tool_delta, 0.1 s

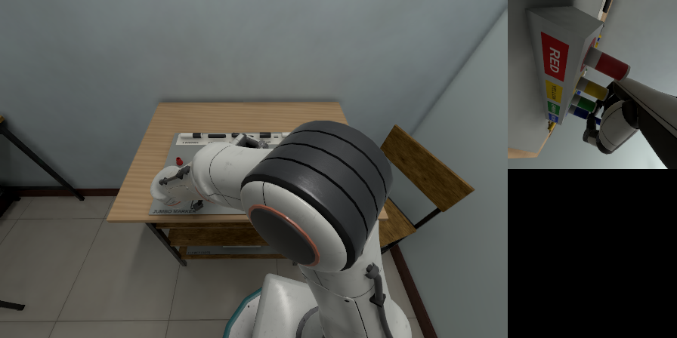R 65 504 417, 98 21 -6, 7 -4 100, 0, tips 25 52 154, 26 81 156, 9 63 95, -14 58 85, -30 57 77. Camera 1435, 0 78 63, 100 0 0

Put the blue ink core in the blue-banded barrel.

R503500501500500500500t500504498i500497498m500500499r499501499l501500500
